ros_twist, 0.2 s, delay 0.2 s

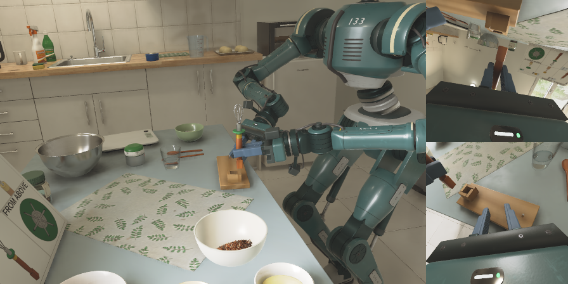R 498 26 41, 78 25 -57, 31 -95 0, 32. L 550 142 105, 83 -52 -18, 53 85 0, 16. Base. Camera 917 936 450, -33 -88 -34, -93 37 -5

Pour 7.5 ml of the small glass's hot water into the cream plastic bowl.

right_twist: {linear: {x: 0.102, y: -0.117, z: 0.133}, angular: {x: 0.00, y: 0.00, z: 0.00}}
right_gripper: {position: 0.072}
left_twist: {linear: {x: -0.042, y: 0.137, z: 0.000}, angular: {x: 0.00, y: 0.00, z: 0.00}}
left_gripper: {position: 0.000}
cmd_vel: {linear: {x: 0.000, y: 0.000}, angular: {z: 0.00}}
